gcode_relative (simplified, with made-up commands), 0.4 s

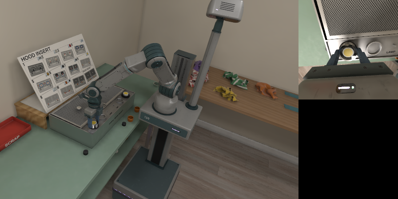R 428 -286 967, 1 0 -100, -100 -3 -1, 57. Base. Camera 1237 294 1834, -79 -27 -56, -42 89 16

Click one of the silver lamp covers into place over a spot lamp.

G91 G1 X-0.5 Y-0.3 Z-5.9 A0.0 B0.0 C0.0 S47.0
